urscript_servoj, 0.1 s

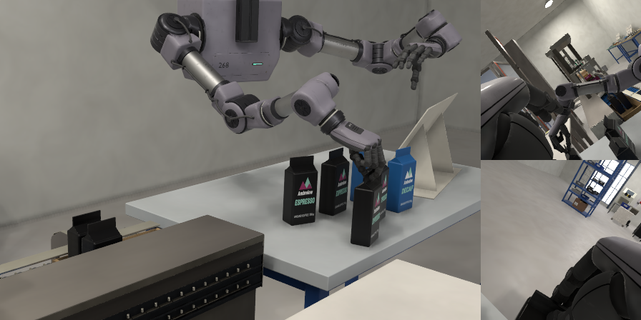R joints 48 -16 67 14 -73 -21, 712 -31 966, 10 23 -97, 83 51 21, 0, tips 15 39 124, 21 53 125, 5 52 125, -11 40 64, -27 38 58. L joints 23 73 106 138 -72 -53, 451 331 1154, 15 -55 -82, -21 80 -57, 96, tips 15 12 123, 26 -106 124, 5 -106 125, -16 -106 122, -40 -102 103. Torso joints 426. Base. Camera 1784 -1059 1354, -82 51 -24, 52 85 3
servoj([0.8376, -0.2792, 1.1677, 0.2453, -1.2708, -0.3613]) # right
rq_move(255) # right
set_thumb([0.015, 0.039, 0.124]) # right
set_index([0.021, 0.053, 0.125]) # right
set_middle([0.005, 0.052, 0.125]) # right
set_ring([-0.011, 0.040, 0.064]) # right
set_little([-0.027, 0.038, 0.058]) # right
servoj([0.4042, 1.2707, 1.8426, 2.4071, -1.2634, -0.9271]) # left
rq_move(0) # left
set_thumb([0.015, 0.012, 0.123]) # left
set_index([0.026, -0.106, 0.124]) # left
set_middle([0.005, -0.106, 0.125]) # left
set_ring([-0.016, -0.106, 0.122]) # left
set_little([-0.040, -0.102, 0.103]) # left
set_torso([0.426])
set_base([0.000, 0.000, 0.0000])

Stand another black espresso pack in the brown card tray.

servoj([0.8397, -0.2799, 1.1673, 0.2449, -1.2706, -0.3607]) # right
set_thumb([0.020, 0.073, 0.105]) # right
set_index([0.019, 0.033, 0.116]) # right
set_middle([0.005, 0.037, 0.115]) # right
set_ring([-0.011, 0.040, 0.061]) # right
set_little([-0.027, 0.038, 0.056]) # right
servoj([0.4055, 1.2692, 1.8422, 2.4057, -1.2643, -0.9262]) # left
set_thumb([0.016, 0.012, 0.123]) # left
set_index([0.026, -0.105, 0.125]) # left
set_ring([-0.016, -0.107, 0.122]) # left
set_base([0.000, 0.000, 0.0001])
